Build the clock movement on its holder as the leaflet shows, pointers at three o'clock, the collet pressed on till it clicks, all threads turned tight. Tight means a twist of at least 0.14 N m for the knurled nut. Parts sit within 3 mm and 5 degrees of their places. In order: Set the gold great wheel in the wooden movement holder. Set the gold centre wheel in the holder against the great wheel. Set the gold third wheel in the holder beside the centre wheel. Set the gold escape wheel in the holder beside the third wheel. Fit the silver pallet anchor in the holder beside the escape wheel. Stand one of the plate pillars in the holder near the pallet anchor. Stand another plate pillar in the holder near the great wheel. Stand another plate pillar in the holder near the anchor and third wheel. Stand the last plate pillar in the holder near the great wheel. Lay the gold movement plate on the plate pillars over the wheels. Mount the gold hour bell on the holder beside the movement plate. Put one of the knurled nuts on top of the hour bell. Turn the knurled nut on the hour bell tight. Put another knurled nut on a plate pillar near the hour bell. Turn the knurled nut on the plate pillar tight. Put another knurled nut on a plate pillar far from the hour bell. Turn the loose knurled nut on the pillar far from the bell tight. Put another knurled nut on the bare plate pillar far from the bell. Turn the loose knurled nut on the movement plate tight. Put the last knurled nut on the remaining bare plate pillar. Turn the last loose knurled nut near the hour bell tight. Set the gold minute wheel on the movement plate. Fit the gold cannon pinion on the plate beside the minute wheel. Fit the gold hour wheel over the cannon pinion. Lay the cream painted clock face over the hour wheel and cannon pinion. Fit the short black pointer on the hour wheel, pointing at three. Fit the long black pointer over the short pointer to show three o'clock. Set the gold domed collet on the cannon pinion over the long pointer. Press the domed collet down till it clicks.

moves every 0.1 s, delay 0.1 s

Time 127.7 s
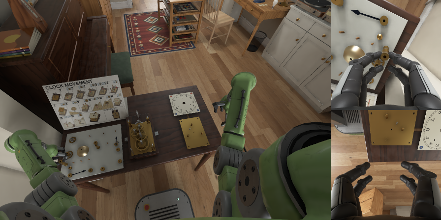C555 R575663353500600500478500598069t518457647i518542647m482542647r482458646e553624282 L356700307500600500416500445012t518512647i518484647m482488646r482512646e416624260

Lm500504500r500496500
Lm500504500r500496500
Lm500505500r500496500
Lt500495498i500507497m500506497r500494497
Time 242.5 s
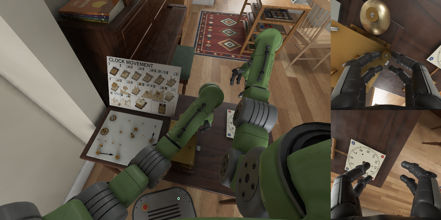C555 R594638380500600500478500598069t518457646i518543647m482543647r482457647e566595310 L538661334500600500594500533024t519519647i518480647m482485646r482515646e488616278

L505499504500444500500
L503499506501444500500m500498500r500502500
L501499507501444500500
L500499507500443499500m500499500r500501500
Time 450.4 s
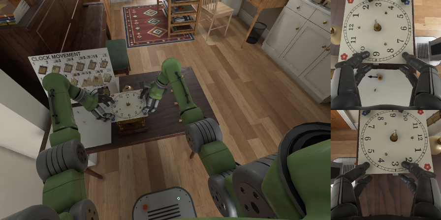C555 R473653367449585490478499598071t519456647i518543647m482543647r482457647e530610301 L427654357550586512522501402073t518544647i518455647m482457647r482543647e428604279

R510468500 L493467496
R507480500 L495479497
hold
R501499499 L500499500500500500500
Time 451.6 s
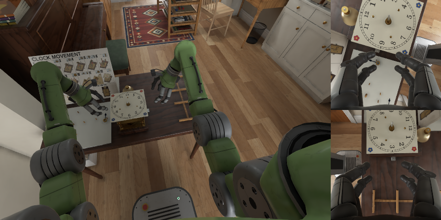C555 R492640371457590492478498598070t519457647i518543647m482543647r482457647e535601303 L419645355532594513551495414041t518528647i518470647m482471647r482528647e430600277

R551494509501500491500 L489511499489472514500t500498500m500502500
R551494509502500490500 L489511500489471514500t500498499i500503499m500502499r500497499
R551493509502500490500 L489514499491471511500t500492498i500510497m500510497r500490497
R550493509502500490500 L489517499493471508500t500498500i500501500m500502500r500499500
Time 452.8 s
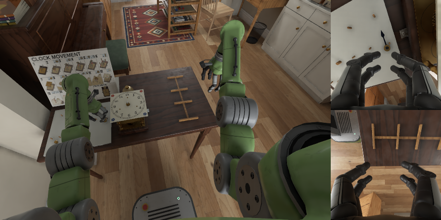C555 R558633384494600499478500598070t519457647i518543647m482543647r482457647e552591311 L408671355500600500598500482023t518519646i518480647m482480647r482519647e432606282

R515503502501500496500 L500515498
R504507499 Le499509501
R499506498 Le499507502
hold
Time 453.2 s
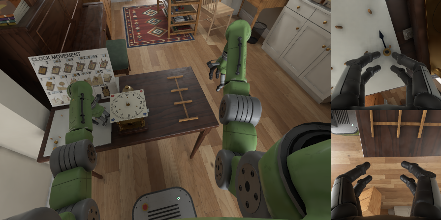C555 R566634386500600500478500598070t519457647i518543647m482543647r482457647e554592312 L408679355500600500598500482024t518520646i518480647m482480647r482519647e432610281

hold
hold
hold
L500504497
L501508496
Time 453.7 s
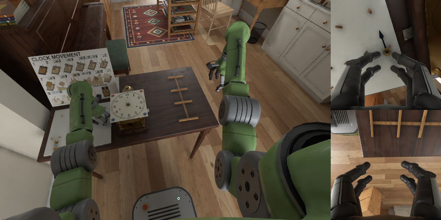C555 R566635386500600500478500598070t519457647i518543647m482543647r482457647e554592312 L408679355500600500598500482024t518520646i518480647m482480647r482519647e432610281

L501506496
hold
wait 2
R500499499 Lt500496500i500505500m500505500r500495500
hold
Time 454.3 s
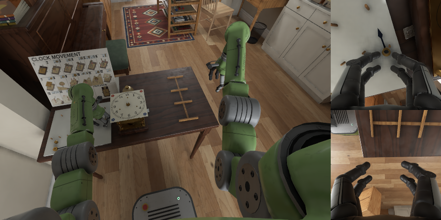C555 R566635386500600500478500598070t519457647i518543647m482543647r482457647e554592312 L408681354500600500598500482024t518520646i518480647m482480647r482519647e433611280

Lt500496500i500505500m500505500r500495500
Lt500496500i500505500m500505500r500495500
Lt500496500i500505500m500505500r500495500
Lt500496500i500505500m500505500r500495500
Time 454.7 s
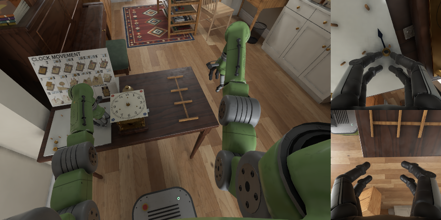C555 R566635386500600500478500598070t519457647i518543647m482543647r482457647e554592312 L408681354500600500598500482013t518515646i518486647m482486647r482514647e433611280

Lt500496500i500506500m500505500r500495500
Lt500496500i500506500m500505500r500495500
Lt500496501i500506500m500505500r500495500
Lt500499499i500504498m500502499r500498499
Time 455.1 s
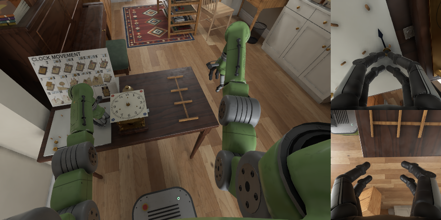C555 R566635386500600500478500598070t519457647i518543647m482543647r482457647e554592312 L408681354500600500598500482004t518510647i518491647m482492647r482508647e433611280

Lt500495497i500509495m500507496r500493496
Lt500492496i500513493m500511494r500489494
Lt500490496i500515493m500512494r500488494
hold
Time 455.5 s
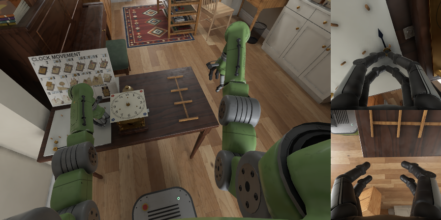C555 R566635386500600500478500598070t519457647i518543647m482543647r482457647e554592312 L408681354500600500598500482003t518511647i518491647m482494646r482506646e433611280

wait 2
L500497499
L500491499
L499486499
L498485499
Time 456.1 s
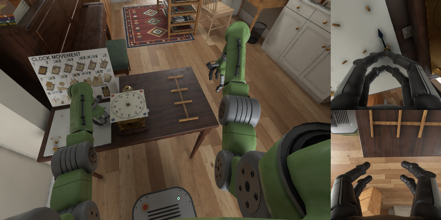C555 R566635386500600500478500598070t519457647i518543647m482543647r482457647e554592312 L408679354500600500598500481003t518511647i518491647m482494646r482506646e433611280

Re500499502 L498485498e498497502
L498482498e499495502
L500476499500502500500e499491503
L504468501500505500500e500488504
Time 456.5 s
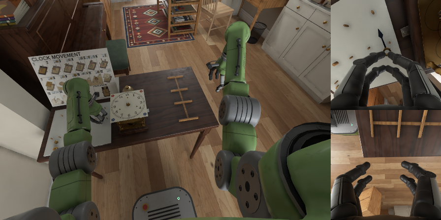C555 R566635386500600500478500598070t519457647i518543647m482543647r482457647e554593312 L407672353500600500598500481003t518511647i518491647m482494646r482506646e433609280

L508462502499510500500
L511456503499515500500
L514459505500520499500
L516468507500525499500
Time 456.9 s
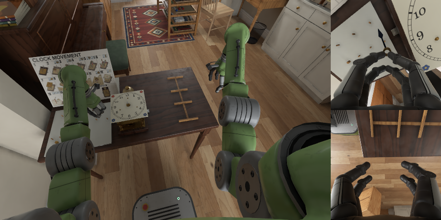C555 R566636386500600500478500598070t519457647i518543647m482543647r482457647e554593312 L411656355499600500593501464003t518511647i518491647m482494646r482506646e434604281

L518478508499529500500
L520485509499531500500
L522490510500532500500
L522491511500532500500
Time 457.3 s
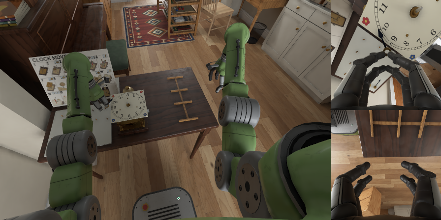C555 R566636386500600500478500598070t519457647i518543647m482543647r482457647e554593312 L419647359500600500569500428003t518511647i518491647m482494646r482506646e436599284

L523490511500532499500
L524491511500532499500e508499512
L524493511500531500500
L525495511500531500500
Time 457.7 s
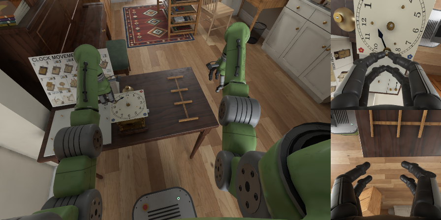C555 R566635386500600500478500598070t519457647i518543647m482543647r482457647e554592312 L430643365500600500528500404003t518511647i518491647m482494646r482506646e440596289

L522496510501528499500
L518497507501523499500
L511500504500515500500
L504507501500506500500
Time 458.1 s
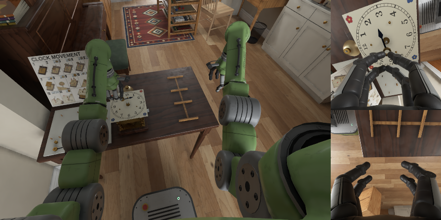C555 R566635386500600500478500598070t519457647i518543647m482543647r482457647e554592312 L439641369500600500489500401003t518511647i518491647m482494646r482506646e443596293

L501510499
L499506498
hold
hold
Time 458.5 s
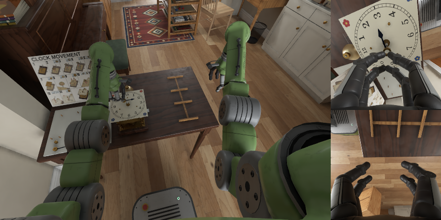C555 R566635386500600500478500598070t519457647i518543647m482543647r482457647e554592312 L439644369500600500487500401003t518511647i518491647m482494646r482506646e444598294

hold
hold
hold
L499499498
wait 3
L507499499500503500500t500492496i500513494m500509496r500491496
L512500500500505500500t500493497i500511495r500492497
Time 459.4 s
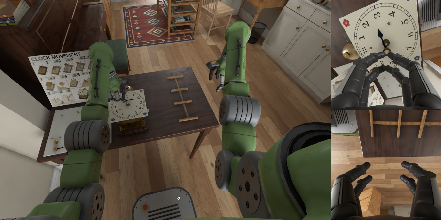C555 R566635386500600500478500598070t519457647i518543647m482543647r482457647e554592312 L439644369500600500487500401003t518511647i518491647m482494646r482506646e444598293

L509503500i500510495m500507497r500493497
L503507499t500494497r500494497
L500509498i500509496m500506497
L499509498
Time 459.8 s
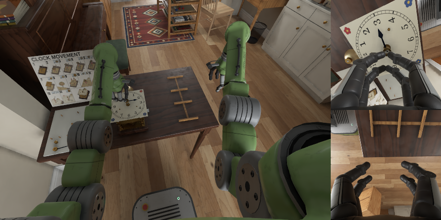C555 R566635386500600500478500598070t519457647i518543647m482543647r482457647e554592312 L443646370500600500483500402003t518511647i518491647m482494646r482506646e445599294

L499506498t500494498r500494498
Li500508497m500505498r500495498
L500501499t500495498
L500501499
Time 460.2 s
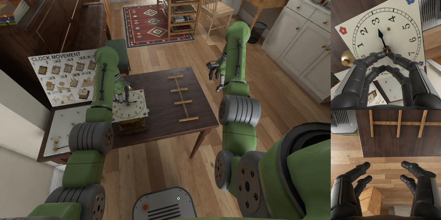C555 R566635386500600500478500598070t519457647i518543647m482543647r482457647e554592312 L443649369500600500483500401003t518511647i518492647m482494646r482506646e446600293

hold
L499501499
hold
hold
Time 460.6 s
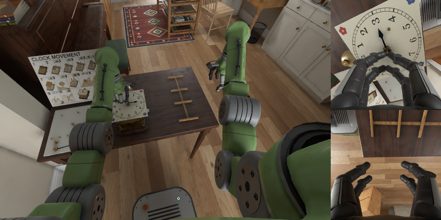C555 R566635386500600500478500598070t519457647i518543647m482543647r482457647e554592312 L443649370500600500483500402003t518511647i518492647m482494646r482506646e446600293

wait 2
L499501498
hold
L500501498
hold
L500501499
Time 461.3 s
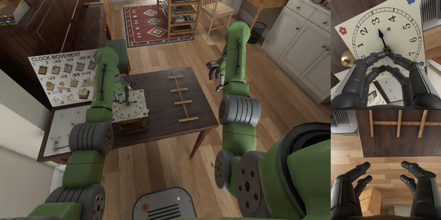C555 R566635386500600500478500598070t519457647i518543647m482543647r482457647e554592312 L443649370500600500483500402003t518512647i518492647m482494646r482506646e446601293

hold
hold
L499502499
hold
hold
